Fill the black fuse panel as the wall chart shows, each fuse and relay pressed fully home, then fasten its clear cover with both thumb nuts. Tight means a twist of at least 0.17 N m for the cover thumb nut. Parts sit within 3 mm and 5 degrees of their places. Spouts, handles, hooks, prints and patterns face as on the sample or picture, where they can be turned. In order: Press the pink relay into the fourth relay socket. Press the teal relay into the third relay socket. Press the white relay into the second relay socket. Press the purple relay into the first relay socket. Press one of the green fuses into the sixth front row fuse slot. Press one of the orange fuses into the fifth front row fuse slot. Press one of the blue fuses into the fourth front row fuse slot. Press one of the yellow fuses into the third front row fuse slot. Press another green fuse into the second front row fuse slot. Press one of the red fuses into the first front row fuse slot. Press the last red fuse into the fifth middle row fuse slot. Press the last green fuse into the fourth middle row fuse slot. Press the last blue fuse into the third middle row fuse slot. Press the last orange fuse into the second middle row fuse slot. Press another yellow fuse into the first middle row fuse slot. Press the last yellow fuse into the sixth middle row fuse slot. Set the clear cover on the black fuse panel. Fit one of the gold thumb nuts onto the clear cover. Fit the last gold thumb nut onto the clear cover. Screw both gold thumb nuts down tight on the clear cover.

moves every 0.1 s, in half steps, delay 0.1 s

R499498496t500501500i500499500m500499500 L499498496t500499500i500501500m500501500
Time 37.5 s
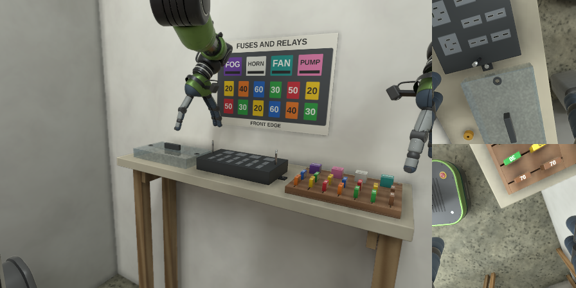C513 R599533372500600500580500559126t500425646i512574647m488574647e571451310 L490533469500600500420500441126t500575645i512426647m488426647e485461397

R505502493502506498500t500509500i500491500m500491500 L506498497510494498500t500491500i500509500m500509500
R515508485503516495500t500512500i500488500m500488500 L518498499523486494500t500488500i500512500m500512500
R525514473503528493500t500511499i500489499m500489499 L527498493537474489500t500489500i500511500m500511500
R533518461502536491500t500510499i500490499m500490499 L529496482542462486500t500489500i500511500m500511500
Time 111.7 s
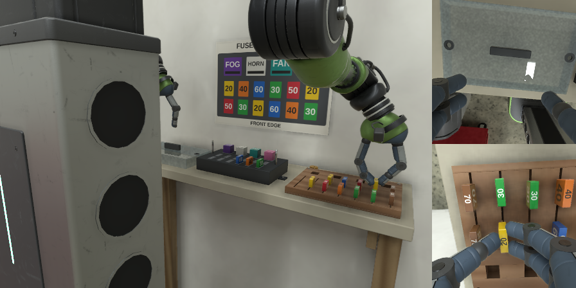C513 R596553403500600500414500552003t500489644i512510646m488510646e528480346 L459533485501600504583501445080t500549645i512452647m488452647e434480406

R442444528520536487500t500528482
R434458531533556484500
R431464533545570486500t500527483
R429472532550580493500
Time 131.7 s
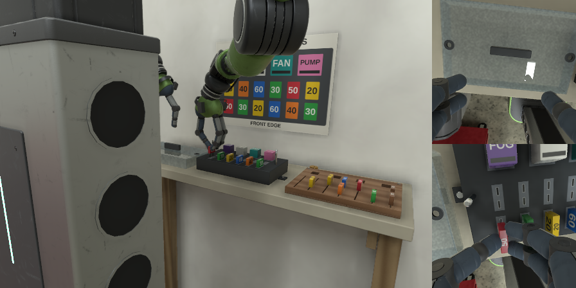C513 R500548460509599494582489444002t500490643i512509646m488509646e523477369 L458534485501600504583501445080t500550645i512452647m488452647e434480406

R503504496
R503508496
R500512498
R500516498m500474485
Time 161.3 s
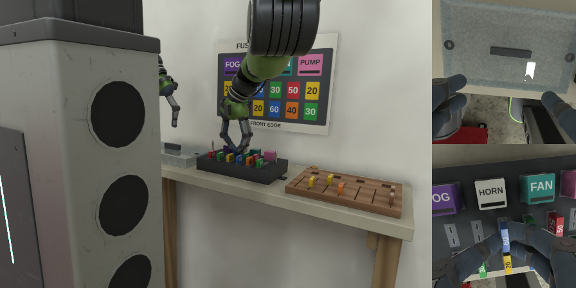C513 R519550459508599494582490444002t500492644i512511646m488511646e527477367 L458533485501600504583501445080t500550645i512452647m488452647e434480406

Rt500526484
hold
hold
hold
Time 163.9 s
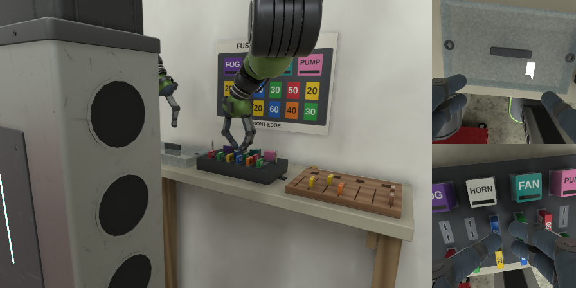C513 R522546456508600494582490444007t500489643i512514646m488514646e528478363 L458534485501600504583501445080t500549645i512452647m488452647e434480406

R591476410501498504500t500495502
R595486407501500504500
R595494407503500505500
R595500407504500503500
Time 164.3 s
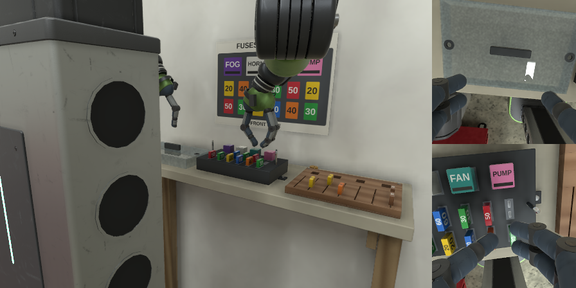C513 R536541442505600496583493444013t500485645i512515646m488515646e528480351 L459533485501600504583501445080t500549645i512452647m488452647e434480406

R596506405504500503500t500499500
R596510405502500502500
R595516407501500504500
R593522409501500504500
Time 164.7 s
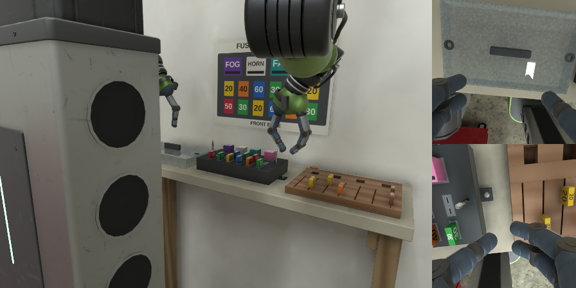C513 R553542426503600498583497444014t500484645i512515646m488515646e525480341 L459533485501600504583501445080t500550645i512452647m488452647e434480406

R593530411502500502500
R586540414502500502500
R574548428
R556554445
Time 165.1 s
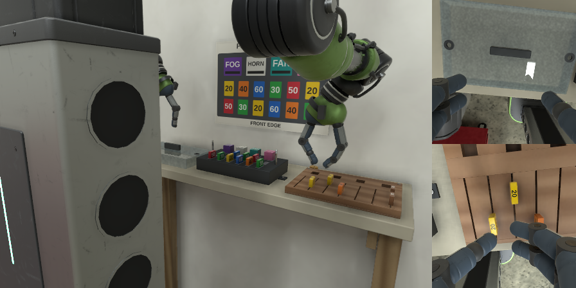C513 R568546411500600500583500444014t500484645i512515646m488515646e523480340 L459533485501600504583501445080t500550645i512452647m488452647e434480406

R534550467
R515542482
R505526493
hold
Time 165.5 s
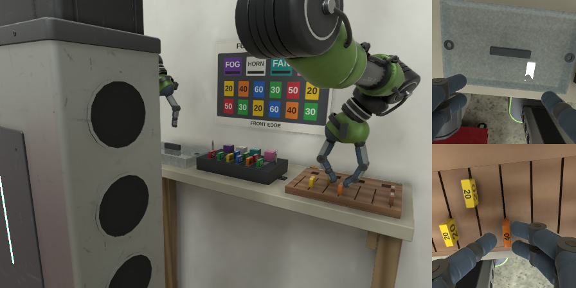C513 R576555404500600500583500444014t500484645i512515646m488515646e524480343 L459533485501600504583501445080t500549645i512452647m488452647e434480406

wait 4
R498500500
hold
hold
hold
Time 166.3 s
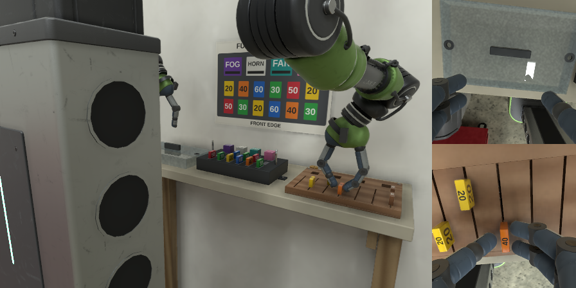C513 R576557404500600500583500444014t500484645i512515646m488515646e524480343 L459533485501600504583501445080t500550645i512452647m488452647e434480406

Rt500503500i500497500m500497500
R498500500t500504500i500496500m500496500
Ri500496500m500496500
R500498500t500504500i500496500m500496500
R500488498t500504500i500496500m500496500
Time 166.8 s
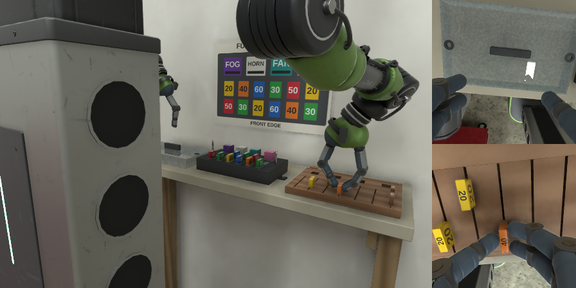C513 R576557404500600500583500444008t500487645i512512646m488512646e524480343 L459533485501600504583501445080t500550645i512452647m488452647e434480406

R498472500t500504498i500496498m500496498
R488454508t500516491i500487494m500487494
R474440520t500527483i500478488m500478488
R452436542t500529481i500476487m500476487
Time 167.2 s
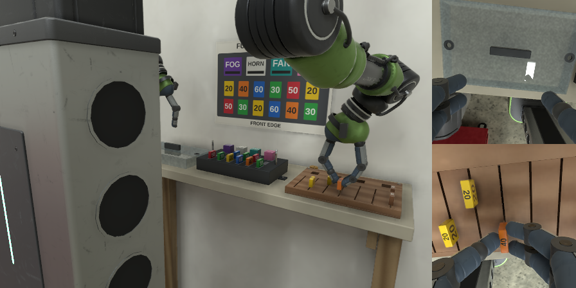C513 R576554404500600500583500444005t500488645i512510646m488510646e524480342 L459533485501600504583501445080t500549645i512452647m488452647e434480406

R430440561498500498500t500527483i500475487m500475487
R416450577
R408460583499500496500i500475486
R406470585499500496500t500526484
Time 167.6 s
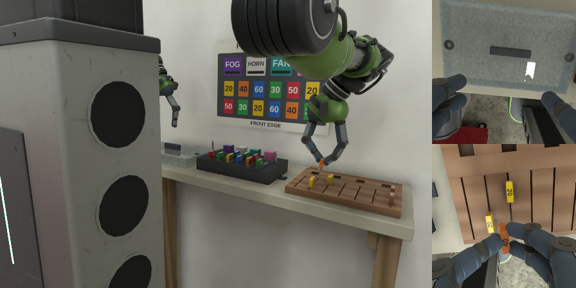C513 R566543414501600499583498444002t500491643i512510646m488510646e523480340 L459533485501600504583501445080t500550645i512452647m488452647e434480406

R404476587497500495500
R401482588
R401486590499500496500
R401490590499500496500
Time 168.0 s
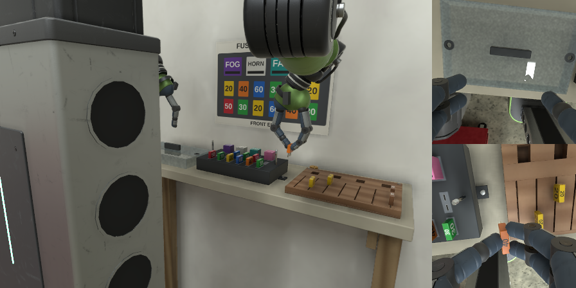C513 R549538429505600497583494444002t500491643i512510646m488510646e526480342 L459533485501600504583501445080t500550645i512452647m488452647e434480406

R403494589497500495500
R403500589
R403506589498500498500
R404514587498500498500
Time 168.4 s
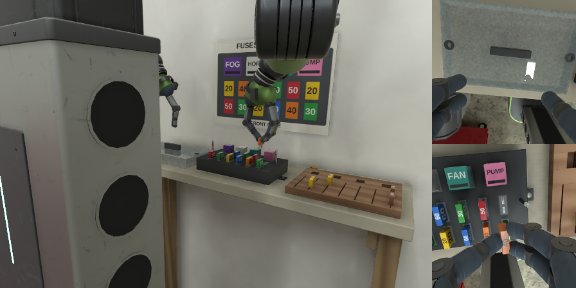C513 R533538444508600494583491444002t500491643i512510646m488510646e528480353 L459533485501600504583501445080t500550645i512452647m488452647e434480406

R408522583
R423532570500500498500
R440540552
R462540530
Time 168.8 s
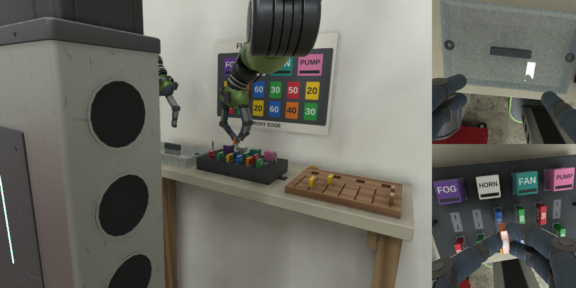C513 R517541459509599493582488445002t500491643i512510646m488510646e527477367 L458534485501600504583501445080t500550645i512452647m488452647e434480406

R481536513t500525485m500475486
R495522503
hold
R500502498
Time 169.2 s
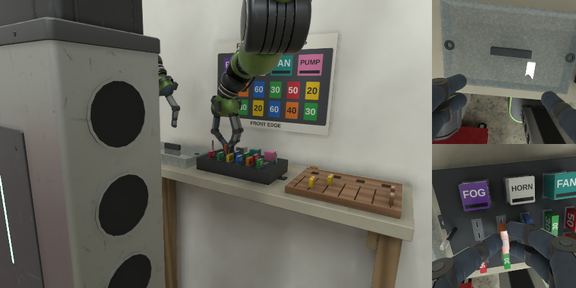C513 R512548463510599493582488445002t500491643i512510646m488510646e525476372 L458534485501600504583501445080t500550645i512452647m488452647e434480406

hold
hold
R500500498498500498500
R500500498497500495500
R500504498497500495500
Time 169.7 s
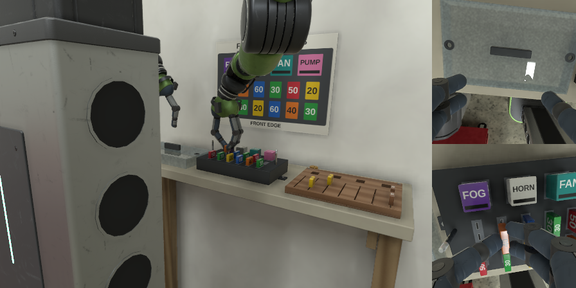C513 R512548464510599493582488444002t500491643i512510646m488510646e525476372 L458534485501600504583501445080t500549645i512452647m488452647e434480406

R500508498
R500512498
R501514496
R501512496t500525486i500474485m500474485
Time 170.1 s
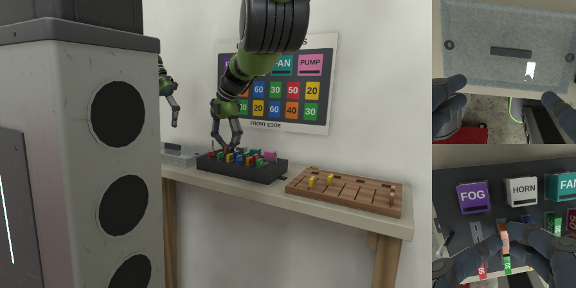C513 R512549464512599492582486445002t500491643i512510646m488510646e525475374 L458534485501600504583501445080t500549645i512452647m488452647e434480406

hold
hold
hold
R501516496
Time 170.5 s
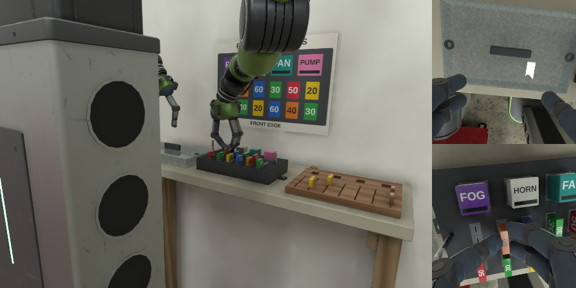C513 R512550464512599492582486445002t500491643i512510646m488510646e525475374 L458533485501600504583501445080t500549645i512452647m488452647e434480406

R501524496
R501528496
R501530494
R501530494t500527483i500476487m500476488
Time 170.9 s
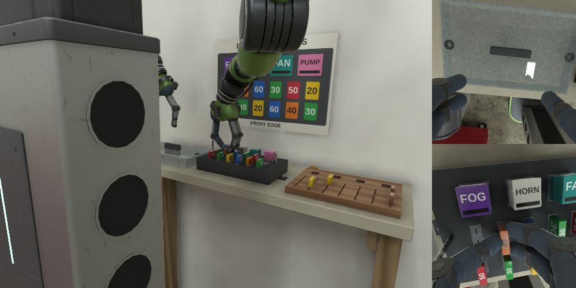C513 R512551464512599492582486445002t500491643i512510646m488510645e525475374 L458533485501600504583501445080t500550645i512452647m488452647e434480406

hold
R501512496
R503502496
R503500496
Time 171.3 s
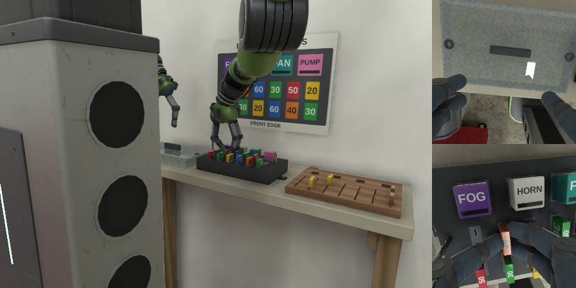C513 R512553464512599492582486445002t500492642i512511645m488511645e525475375 L458533484501600504583501445080t500549645i512452647m488452647e434480407

hold
R501502496
hold
hold
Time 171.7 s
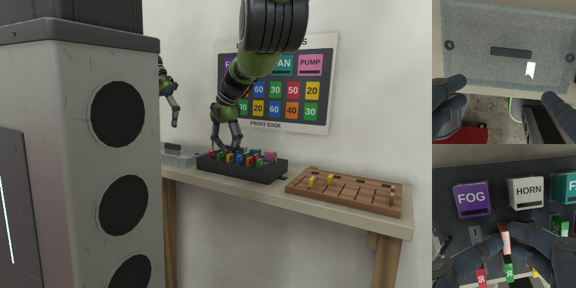C513 R512552464512599492582486445002t500492642i512511645m488511645e525475374 L458534485501600504583501445080t500549645i512452647m488452647e434480407

hold
R501500496t500514493i500487495m500487495
Rt500500499i500499500m500499500
Rt500499500i500501500m500501500
R501498496t500499500i500502500m500502500
R503486496
R505470493
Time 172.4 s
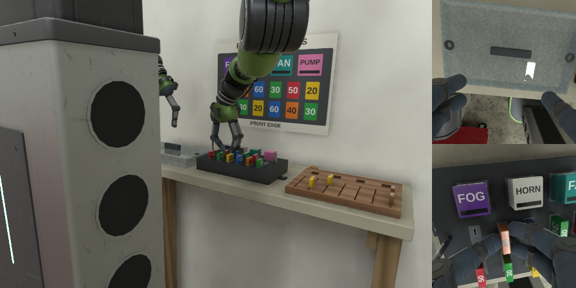C513 R512552464512599492582486445006t500490643i512513646m488513646e525475374 L458534485501600504583501445080t500549645i512452647m488452647e434480406

R522456477502498500500
R540450456504496499500t500501499
R565458432508492499500t500498501i500501500m500501500
R582468415512490500500t500496502i500502500m500502500
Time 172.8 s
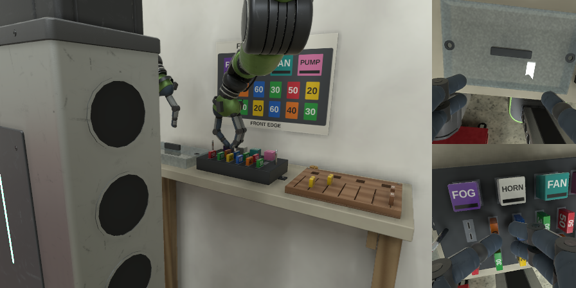C513 R515546461512599493583486445007t500490643i512513646m488514646e526477369 L458534485501600504583501445080t500549645i512452647m488452647e434480406

R592480404516486501500t500495502
R596490401518484501500t500496502
R597498399518482501500t500497501
R597506399518482501500i500501501
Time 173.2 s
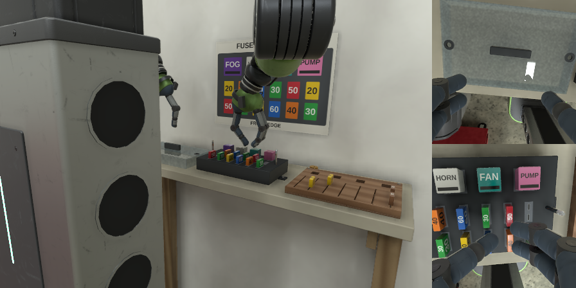C513 R528542448511599501586491450012t500486644i512515646m488515646e527480350 L459533485501600504583501445080t500550645i512452647m488452647e434480406

R596514401518482499500
R594520403516484499500
R592528404516484499500m500501501
R589538408514486500500
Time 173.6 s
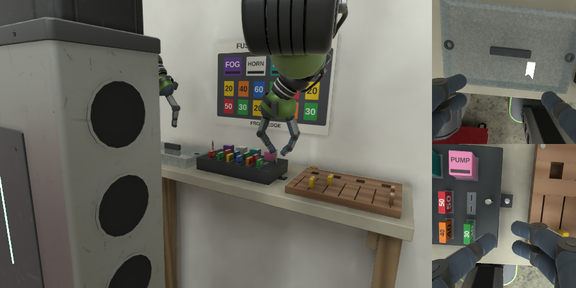C513 R547544430509598515591497460015t500483645i512516647m488515646e523480336 L459533485501600504583501445080t500549645i512452647m488452647e434480406

R575548422510490500500
R559554441506494499500
R535552463
R517544483
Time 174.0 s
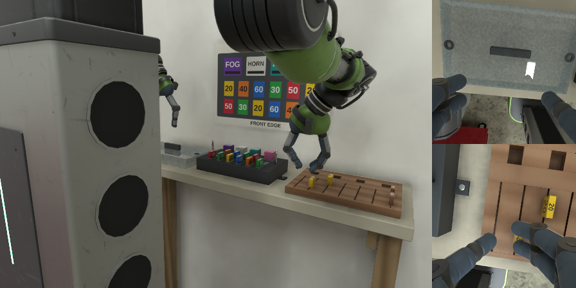C513 R560551416507597523594501466016t500483645i512516647m488517647e517479334 L459533485501600504583501445080t500550645i512452647m488452647e434480407

R505528493
hold
hold
hold
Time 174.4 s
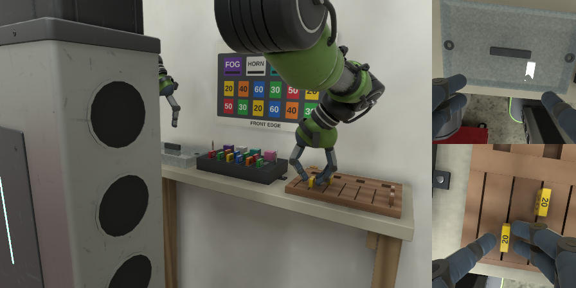C513 R562557414508597523594500466016t500483645i512516647m488517647e518479335 L459533485501600504583501445080t500550645i512452647m488452647e434480406

R500498498
hold
R501498496
R501498496
R501498496500498500500
hold
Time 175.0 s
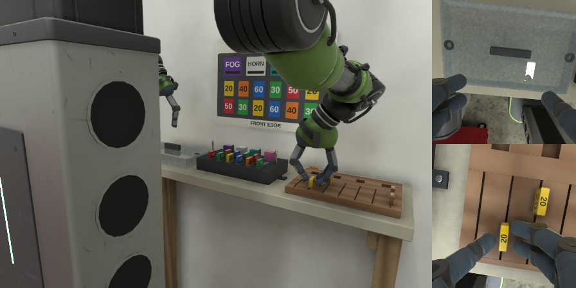C513 R563557414508597523594500466016t500483645i512516647m488517647e517479335 L459533485501600504583501445080t500550645i512452647m488452647e434480406

hold
hold
R498502498t500504501i500494500m500494500
hold
R498502498t500505500i500494499m500494499
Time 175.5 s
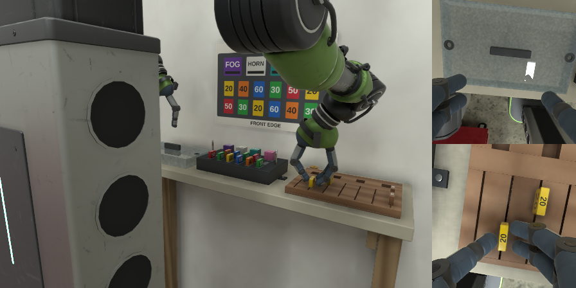C513 R563557414508597523594500467012t500485646i512514647m488514647e518479335 L459533485501600504583501445080t500550645i512452647m488452647e434480406

Ri500499499m500494499
Rt500501499m500494499
R500500500m500495500
Rt500507497i500494498m500497498
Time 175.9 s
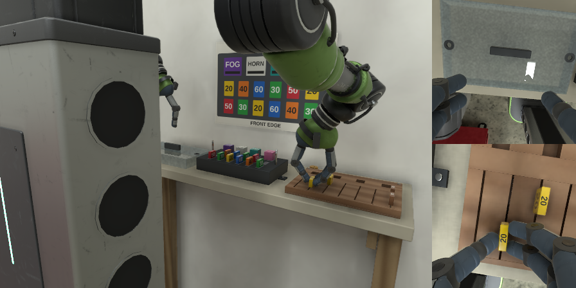C513 R563557414508597523594500467007t500487646i512513647m488508647e518479335 L459533485501600504583501445080t500550645i512452647m488452647e434480406

R500498500t500520491i500485494m500488494
R500486498t500530482i500476488m500479488
R498470500t500532479i500474486m500476486
R488450508t500530480
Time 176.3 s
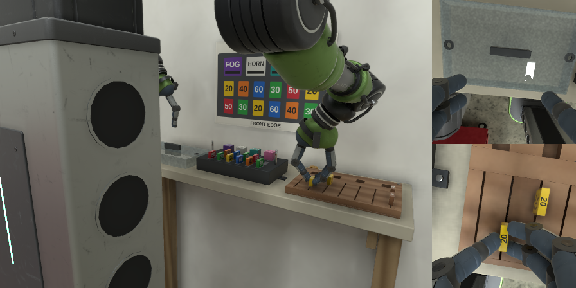C513 R563556414508597523594500467003t500490644i512512646m488507646e518479335 L459534485501600504583501445080t500549645i512452647m488452647e434480406

R472436521t500530481i500473486
R448434542500502498500t500528482m500475485
R428440563499506496500t500528483m500474485
R411450578497508493500
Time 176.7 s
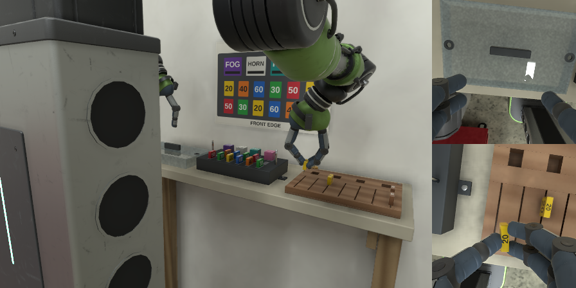C513 R557546418509597522594499466002t500491643i512512646m488508646e517479333 L459533485501600504583501445080t500550645i512452647m488452647e434480406

R404460585497510493500
R399470588497510493500
R397480588497512493500
R397486590497512491500
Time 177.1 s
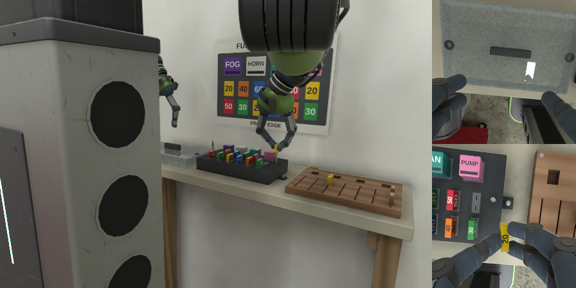C513 R541540433515597519592494461002t500491643i512511646m488508646e522479333 L459534485501600504583501445080t500549645i512452647m488452647e434480407

R397492590497512491500
R397496590499510492500
R397500590499510494500
R399508588499510494500
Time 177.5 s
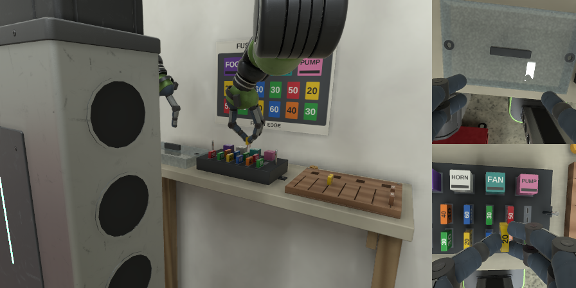C513 R524539449521596516588488455002t500491643i512511646m488508646e527480344 L459533485501600504583501445080t500550645i512452647m488452647e434480406

R402516584499508496500
R416528573
R435538558
R462542534500500500500t500527484m500473484
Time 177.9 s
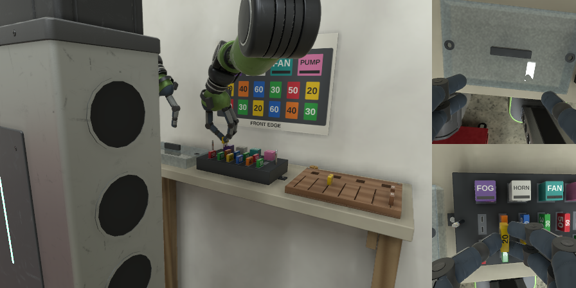C513 R508542463525596514586485451002t500491643i512511646m488508646e524479360 L458534485501600504583501445080t500549645i512452647m488452647e434480406

R485538516
R497524504
hold
hold
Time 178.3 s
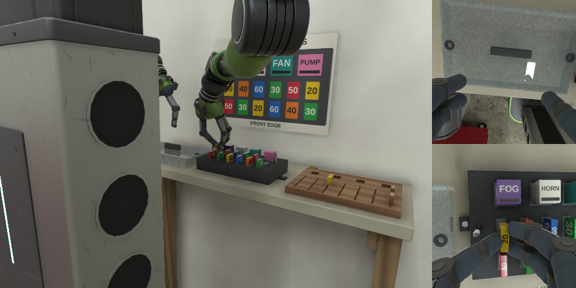C513 R505548467525596513586484451002t500491644i512511646m488508646e522477367 L458534485501600504583501445080t500549645i512452647m488452647e434480406

hold
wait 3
R503498496
hold
hold
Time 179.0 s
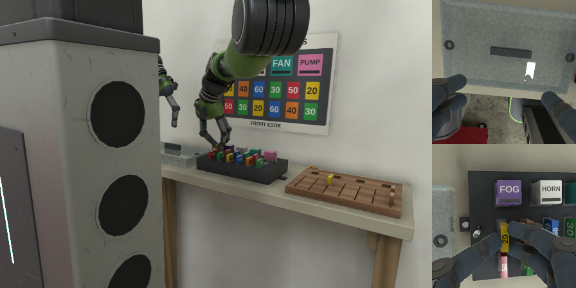C513 R505548467525596514586485451002t500491644i512511646m488508646e522477367 L458534485501600504583501445080t500550645i512452647m488452647e434480406

hold
R500500498502498502500
R500500498501494504500t500526485i500473485
R502504498
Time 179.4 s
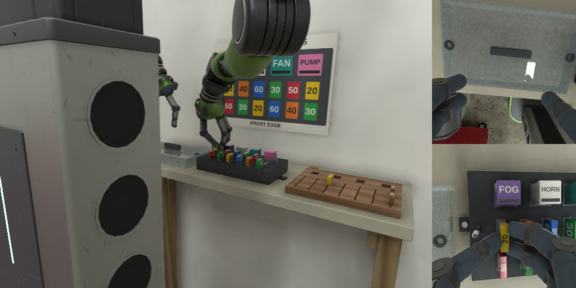C513 R505548467524596514586485452002t500491644i512511646m488508646e522477366 L458534485501600504583501445080t500549645i512452647m488452647e434480406

R500508498
R501514496
R501516496
R501514496
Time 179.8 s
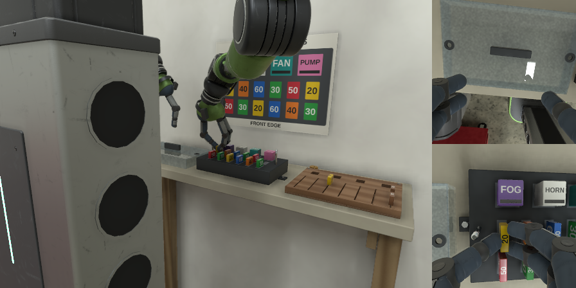C513 R505550467523596515587487453002t500491644i512511646m488508646e523477367 L458534485501600504583501445080t500549645i512452647m488452647e434480406

Rm500472483
hold
hold
hold
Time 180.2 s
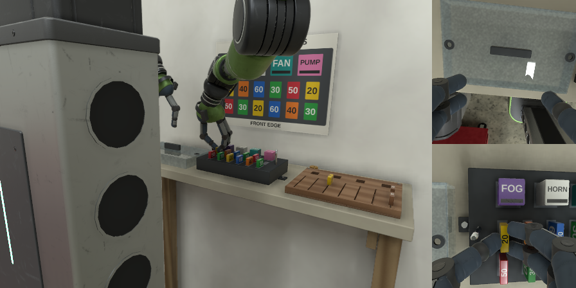C513 R505551467523596515587487453002t500491644i512511646m488508646e523477367 L458534485501600504583501445080t500549645i512452647m488452647e434480406

hold
R500514498497502493500
R500522498494502489500
R500528498
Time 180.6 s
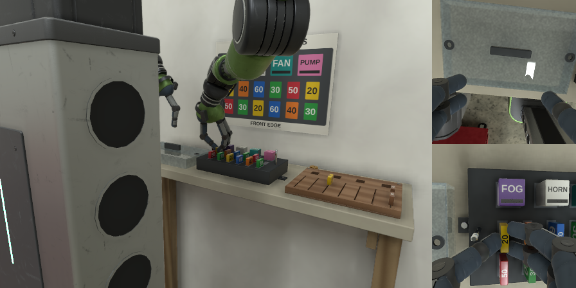C513 R505551467524596514587485453002t500491644i512511646m488508646e523477367 L458533485501600504583501445080t500550645i512452647m488452647e434480406

R502532498
R505530497498502498500t500529482i500475487m500475487
hold
R505512497
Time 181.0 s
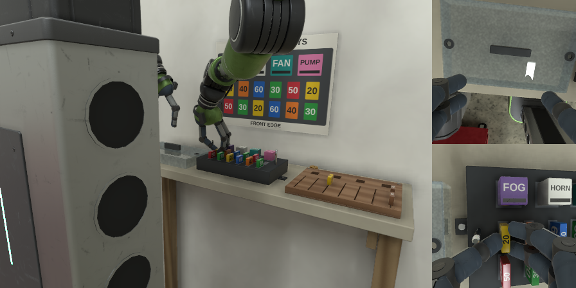C513 R505553467528595513586481452002t500492642i512512646m488510646e521476370 L458533484501600504583501445080t500550645i512452647m488452647e434480407

R503504494
R503502494
hold
hold
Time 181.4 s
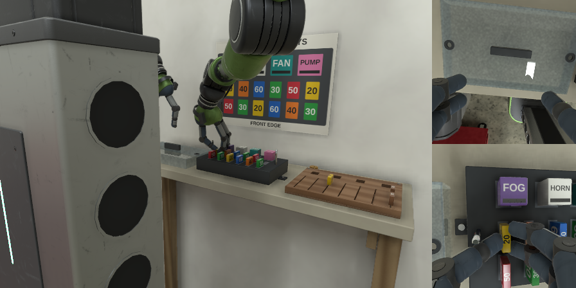C513 R505553467528595512586481452002t500492642i512512646m488510646e522477369 L458534485501600504583501445080t500550645i512452647m488452647e434480407

hold
R503500496t500521488i500480491m500480491
Rt500508497i500493498m500493498
R503500496t500499500i500501500m500501500
R503498496t500498500i500502500m500502500
R503488494t500498499i500502499m500502499
R506474491
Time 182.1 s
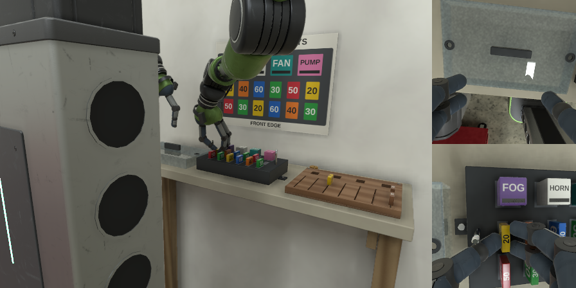C513 R505552467528595512586481452006t500489643i512514647m488511646e522477369 L458534485501600504583501445080t500550645i512452647m488452647e434480406

R520458481500500502500m500501500
R540450468497502504500
R567452453495506507500t500501500m500503500
R587458442492510513500t500498502i500500501
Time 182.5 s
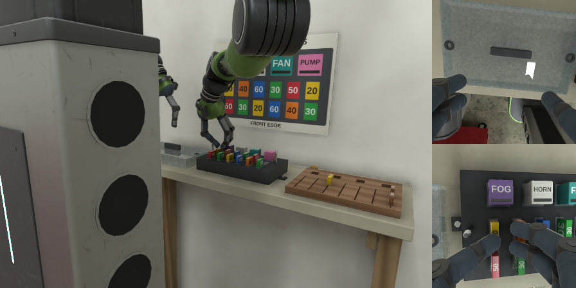C513 R508547465527596512586481452009t500488642i512515646m488513646e523478365 L458534485501600504583501445080t500549645i512452647m488452647e434480406

R601470434489512516500t500496503m500503501
R607478431488514520500t500496502i500500501
R610486430486516520500t500497501
R610492428486516522500
